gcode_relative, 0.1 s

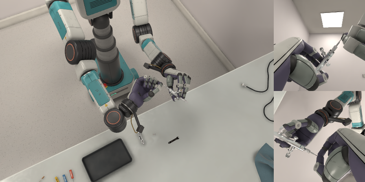R 659 12 1141, 13 85 52, -76 42 -50, 0, tips 17 44 102, 20 52 102, 7 32 75, -8 29 68, -16 30 59. L 711 52 1080, 89 -44 -12, -34 -46 -82, 21, tips 15 -29 122, 24 -65 123, 6 -66 123, -8 -29 64, -17 -31 56. Camera 1019 -265 1928, -42 20 -89, 45 89 -1

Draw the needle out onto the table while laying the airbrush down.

T1 M100 (middle) 0.1 0.3 -2.1
T1 M100 (ring) 0.2 0.3 -2.4
T1 M100 (little) -0.1 0.4 -1.3
T2 G91 G1 X0.0 Y0.0 Z0.0 A0.0 B0.0 C0.0 S6.0
